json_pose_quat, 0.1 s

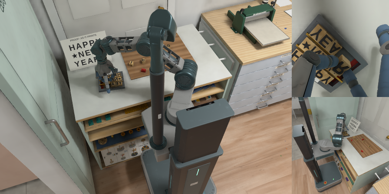R 467 323 69, 0 -1 -100, 12 99 -1, 18, tips 0 -18 156, 97 0 156, 0 19 157, -109 0 150. Base. Camera -623 350 1206, 60 -15 -78, -30 -95 -5
{"arm": {"position": [0.467, 0.323, 0.069], "rotation": [0.000, -0.062, -0.998, 0.003], "gripper": 0.018, "thumb": [0.000, -0.018, 0.156], "index": [0.097, 0.000, 0.156], "middle": [0.000, 0.019, 0.157], "ring": [-0.109, 0.000, 0.150]}, "base": [0.000, 0.000, 0.000]}

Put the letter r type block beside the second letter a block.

{"arm": {"position": [0.464, 0.342, 0.059], "rotation": [-0.001, -0.061, -0.998, 0.000], "gripper": 0.003, "thumb": [0.000, -0.005, 0.150], "middle": [0.000, -0.002, 0.144]}}
